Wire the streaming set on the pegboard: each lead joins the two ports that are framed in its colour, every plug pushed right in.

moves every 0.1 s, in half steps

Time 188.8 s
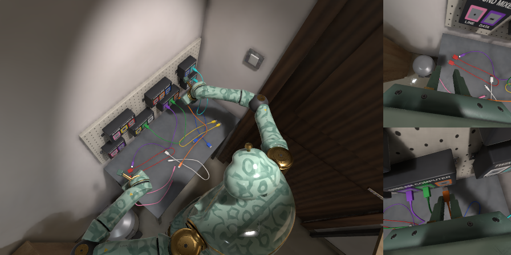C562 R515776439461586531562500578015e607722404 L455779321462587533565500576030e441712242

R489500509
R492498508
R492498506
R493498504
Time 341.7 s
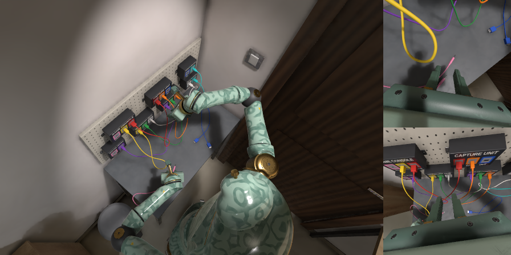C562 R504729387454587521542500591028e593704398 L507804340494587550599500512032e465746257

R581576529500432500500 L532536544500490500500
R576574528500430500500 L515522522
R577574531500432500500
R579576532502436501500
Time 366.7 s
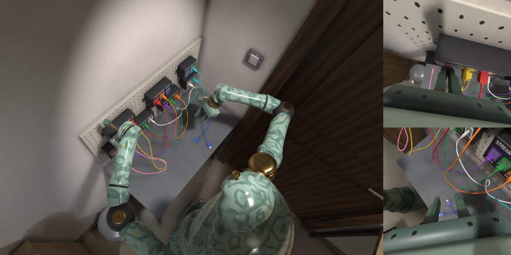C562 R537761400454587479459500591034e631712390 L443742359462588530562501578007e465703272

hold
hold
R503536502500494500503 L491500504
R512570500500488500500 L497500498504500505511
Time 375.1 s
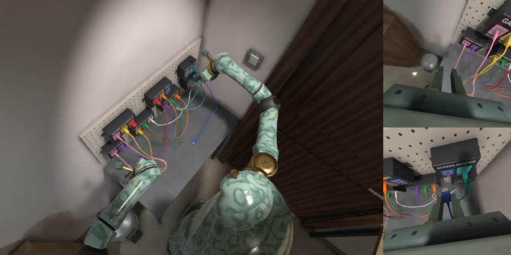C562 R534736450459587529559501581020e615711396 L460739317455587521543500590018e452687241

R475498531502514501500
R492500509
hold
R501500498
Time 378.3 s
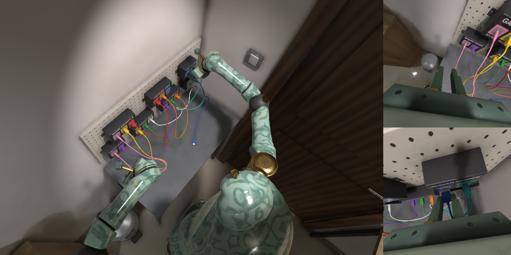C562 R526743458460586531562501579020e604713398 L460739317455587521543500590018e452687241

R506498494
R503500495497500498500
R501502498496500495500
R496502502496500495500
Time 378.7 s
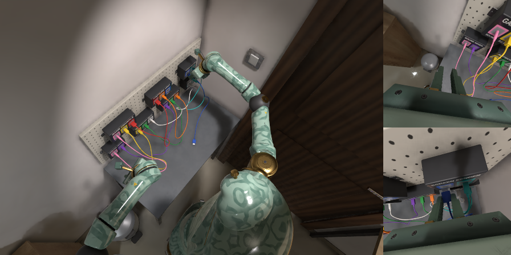C562 R527744457462588529562501578020e604713398 L460739317455587521543500590018e452687241

R495500504
R494498503
R491498507
R488498509502500501500
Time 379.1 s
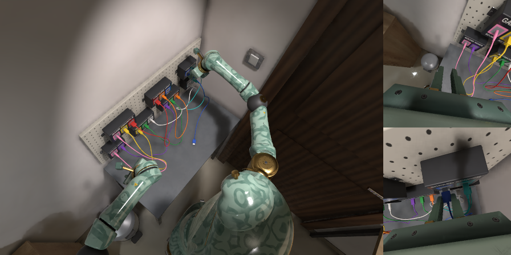C562 R526744458463589527562501578020e601713398 L460739317455587522543500590018e452687241

R487498511
R486500513
hold
hold
hold
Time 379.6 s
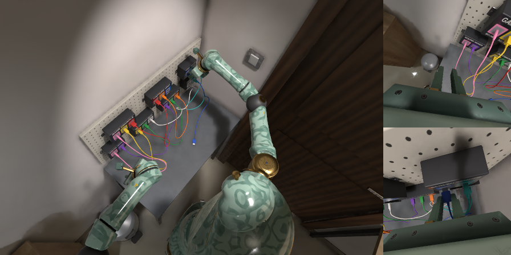C562 R526744458464589527562501578020e599712398 L461738317455587522543500590018e452687241

R495500504
R503500499
R505498496
R505498496504500505500
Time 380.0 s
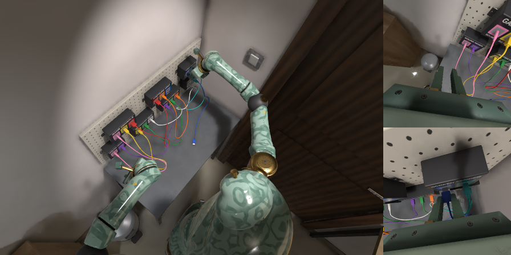C562 R526744458463588528562501578020e602713398 L460739317455587521543500590018e452687241

R504500498513502517500
R502500501522502529500
R499498502517500522500
R496496502507498509500
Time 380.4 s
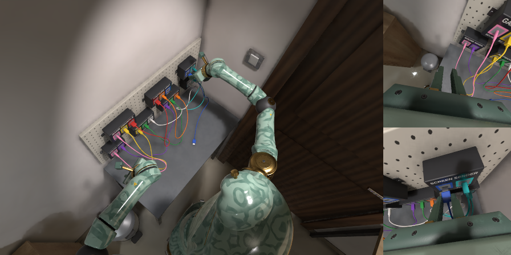C562 R527744458451578539563501578020e612715397 L460739317455587521543500590018e452687241

R491498504
R490500506
R490498506
R489498507
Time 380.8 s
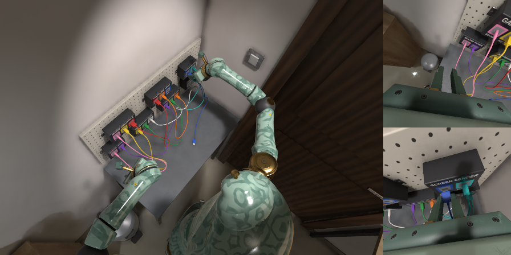C562 R526744458450578538562501578020e611715397 L460739317455587521543500590018e452687241

hold
R489498507
hold
hold
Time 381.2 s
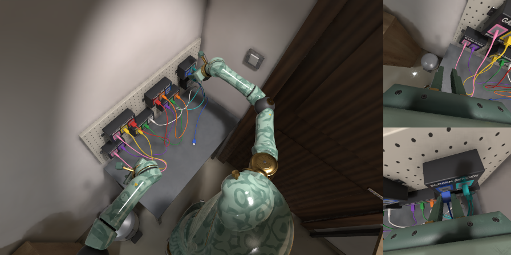C562 R526744458451578538562501578020e610715397 L460739317455587522543500590018e452687241

hold
hold
R485498510496500495500
R484496512491500488500
R480498514495500493500
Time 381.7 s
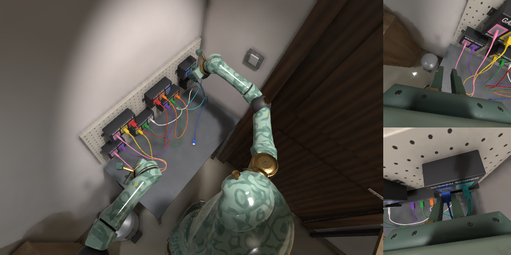C562 R526743459457584534562500578020e605714398 L460738317455587522543500590018e452687241

R479500513
R480502514505500507500
R481504512507500511500
R485502510503502506500
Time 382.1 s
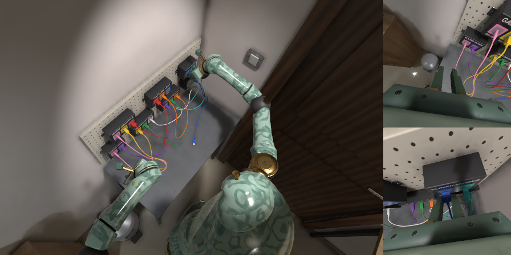C562 R525743459455582536562500578020e605715398 L461738317455587522543500590018e452687241

R486500508499502502500
R483500509499500502500
hold
R486502508
hold
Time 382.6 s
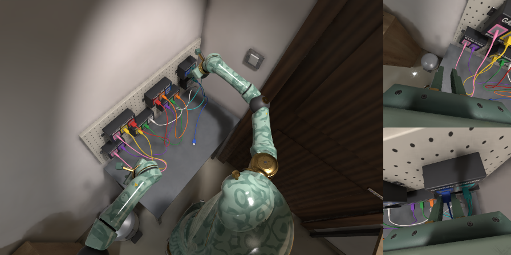C562 R525743459457583535562500578020e604714398 L460738317455587522543500590018e452687241

hold
R482502510501500503500
R481502512
R481504512510498511500
R482506515517496515500
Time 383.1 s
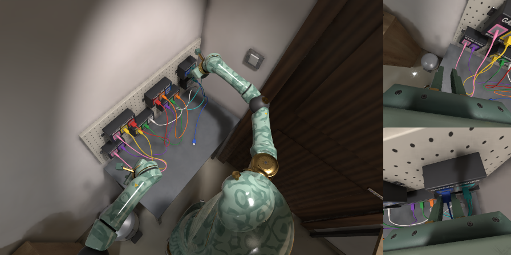C562 R525743459456582536562500578020e605715398 L461738317455587522543500590018e452687241

R483502513498500503500
R483500513480506491500
R481502512490504497500
R482506510513500510500
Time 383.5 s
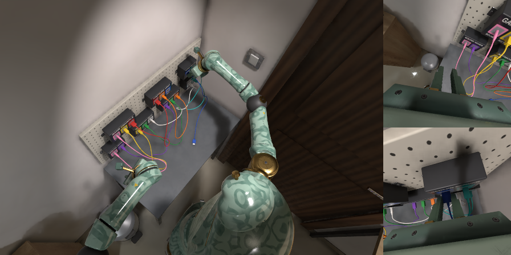C562 R525743460459586531563503578020e601714398 L460739317455587522543500590018e452687241

R484506512515498511500
hold
hold
hold
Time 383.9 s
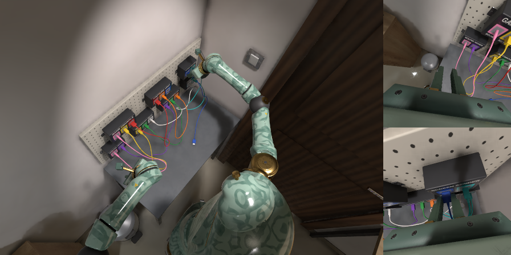C562 R525743460456583535563501578020e604715398 L461738317455587522543500590018e452687241

hold
R490502506
R497502501504500505510
hold
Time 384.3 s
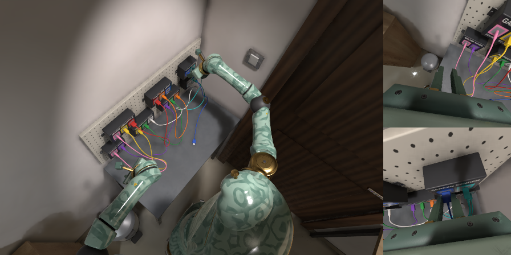C562 R524743460455582535563501578029e605715398 L460739317455587521543500590018e452687241

R496500500
hold
R505494496
R515480490
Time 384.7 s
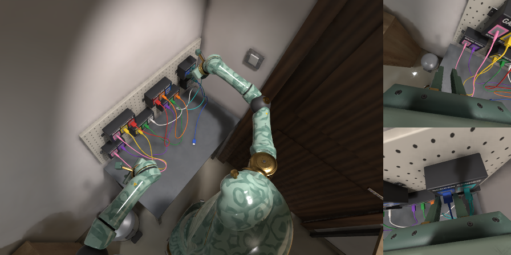C562 R525743459454581536562501578030e606715398 L460739317455587521543500590018e452687241

R528464479498498499500
R547462460493494491500
R559474439490488485500
R561498420494472487500
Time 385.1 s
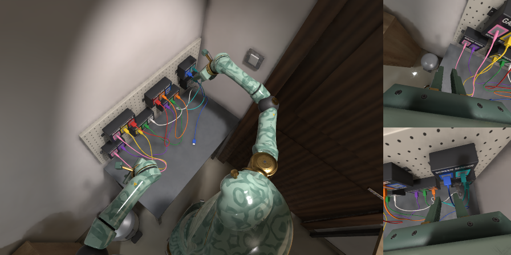C562 R533736451457585531559500581030e614712396 L460739317455587521543500590018e452687241

R556524408497452494507
R544546410498440499500
R529564415498436499500
R516572426498436499500
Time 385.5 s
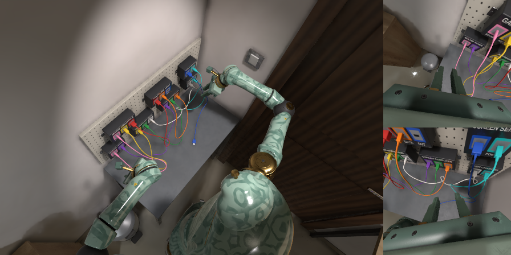C562 R543747430451587509516499599037e631710390 L460739317455587521543500590018e452687241

R508572431499436502500
R505574436499434502500
R507574441500436500500
R505576445498436499500
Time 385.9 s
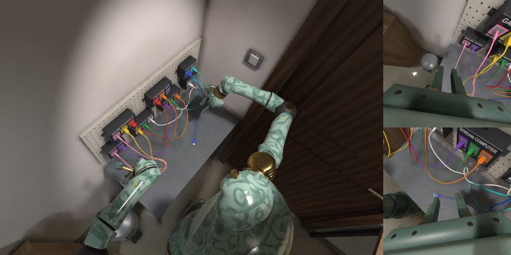C562 R544764416452586484468500595037e633711389 L460739317455587521543500590018e452687241

R504576446500436500500
R501578447500436500500
R500580449500436500500
R499586451500436500500e452530518
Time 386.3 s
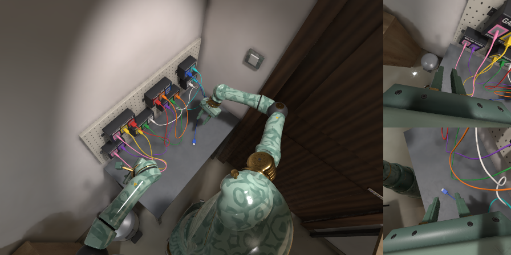C562 R545782405465586463427500569037e627717392 L460739317455587521543500590018e452687241

R497588454503438499500e449532516
R494590459503442499500
R493592464500450500500
R490582478500464500500
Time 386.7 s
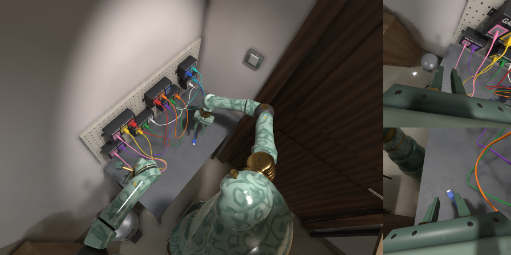C562 R543802397483586452406500533037e615726395 L460739317455587521543500590018e452687241

R488568488502478501500
R493536496502490501500
hold
hold
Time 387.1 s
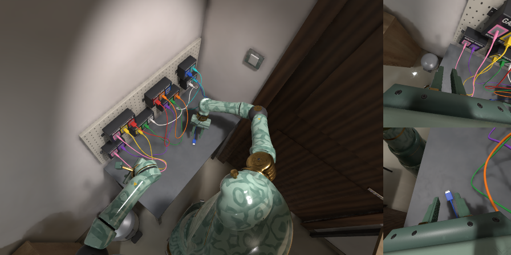C562 R542809396487586451404500526037e609732394 L460739317455587521543500590018e452687241

R500498500
R500504500500500500497
R498526496
R496546491
